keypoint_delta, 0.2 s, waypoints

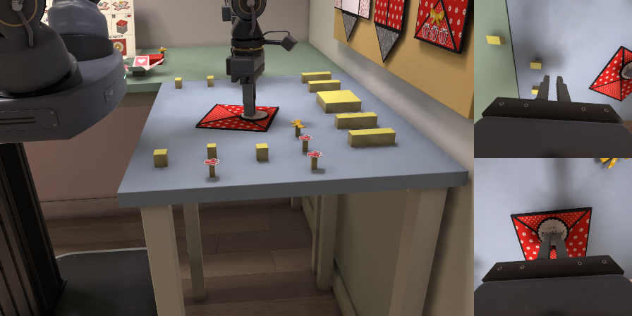R 16 292 862, 0 100 0, -26 0 -97, 10. L 2 211 1099, 0 100 0, 6 0 -100, 14. Camera 313, -2 43 90, 100 4 0

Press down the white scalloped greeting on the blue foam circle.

R505495499501500504499500495 L500500500
